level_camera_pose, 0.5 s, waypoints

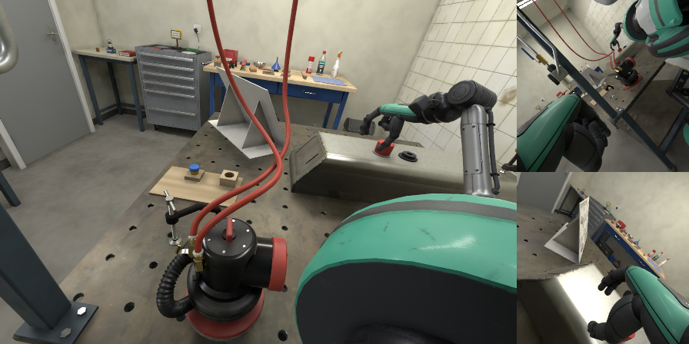R 351 228 574, -10 96 26, -35 -27 89, 52, tips 15 13 124, 24 80 126, 6 80 125, -10 41 65, -22 40 58. L -418 226 -150, 23 91 35, -51 42 -75, 0, tips 21 -44 80, 17 -47 124, 6 -44 74, -10 -40 66, -22 -38 60. Base. Head -50 28. Camera 444, 6 55 83, 99 -11 0
R588557393490596526465473589052t500500500i500500500m500500500r500500500l500500500 L396556213523591535449542425000t500500500i500500500m500500500r500500500l500500500 B500500500 E500500

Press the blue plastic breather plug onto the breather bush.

R542573395465589531434454560052l501499502 Li500499501m500501499
